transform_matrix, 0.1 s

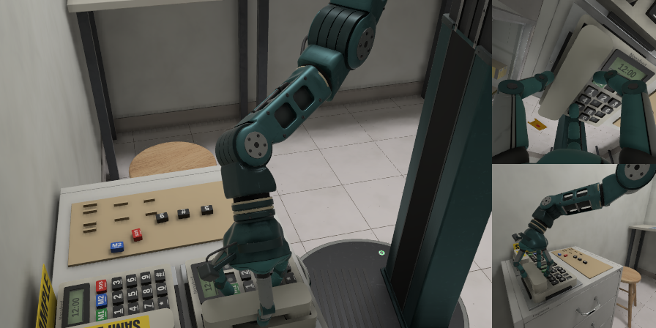R 371 398 70, 0 1 -100, 19 -98 -1, 70, tips 0 -44 153, 37 21 152, -37 21 152. Base. Camera 411 914 696, -4 -81 -58, -100 5 0
matrix: 0.982 0.190 0.000 0.371 0.190 -0.982 0.008 0.398 0.002 -0.008 -1.000 0.070; gripper: 0.070; thumb: 0.000 -0.044 0.153; index: 0.037 0.021 0.152; middle: -0.037 0.021 0.152
base: 0.000 0.000 0.000

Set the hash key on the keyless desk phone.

matrix: 0.978 0.207 0.000 0.372 0.207 -0.978 0.008 0.396 0.001 -0.008 -1.000 0.087; gripper: 0.050; thumb: 0.000 -0.033 0.153; index: 0.027 0.015 0.152; middle: -0.027 0.015 0.152
